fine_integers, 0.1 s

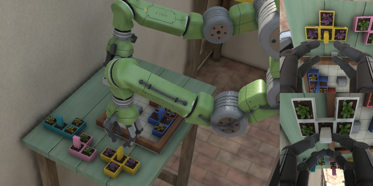R 566 -19 129, 6 20 -98, -97 26 0, 16, tips 19 -17 146, 18 15 146, -18 4 146, -18 -6 146. L 449 233 103, 0 0 -100, 98 -21 0, 25, tips 18 21 147, 18 -21 147, -18 -21 147, -18 21 147. Base. Camera 162 1021 1005, 22 -73 -65, -95 -31 3
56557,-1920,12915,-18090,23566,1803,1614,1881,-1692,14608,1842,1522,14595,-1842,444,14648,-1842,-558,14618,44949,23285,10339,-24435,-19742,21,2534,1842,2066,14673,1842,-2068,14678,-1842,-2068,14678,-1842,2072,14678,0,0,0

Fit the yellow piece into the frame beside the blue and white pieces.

53161,-646,12849,-22517,19932,2250,169,1876,-29,13923,1842,-859,13510,-1842,-2047,13234,-1842,1920,13230,44931,23298,10352,-24433,-19739,15,2555,1842,2063,14678,1842,-2104,14688,-1842,-2103,14688,-1842,2107,14687,-2,2,1
